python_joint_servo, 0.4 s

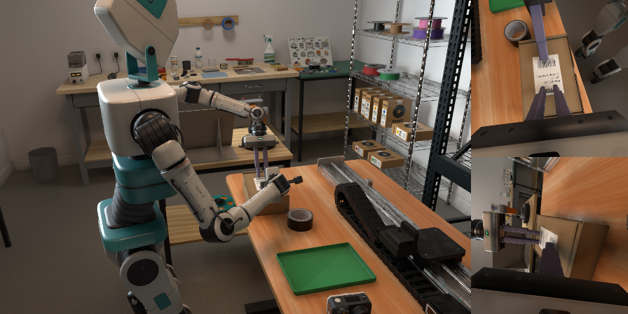R joints 22 17 -31 85 -104 55 30, 509 36 97, 25 86 -45, -13 -44 -89, 0. L joints 80 31 -100 66 -66 66 -81, 535 132 99, -12 -41 -91, -96 29 0, 20. Torso joints 388. Base. Camera -122 -1246 825, 33 86 -39, 93 -38 -3
right.servo_j([0.384, 0.291, -0.547, 1.486, -1.814, 0.963, 0.524])
right.gripper.move(0.000)
left.servo_j([1.400, 0.548, -1.747, 1.146, -1.143, 1.157, -1.408])
left.gripper.move(0.020)
torso.move(0.388)
base.move(0.000, 0.000, 0.000)

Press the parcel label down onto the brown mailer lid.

right.servo_j([0.365, 0.409, -0.475, 1.681, -1.803, 1.059, 0.660])
right.gripper.move(0.039)
left.servo_j([1.476, 0.609, -1.717, 1.142, -1.113, 1.274, -1.438])
left.gripper.move(0.060)
torso.move(0.389)
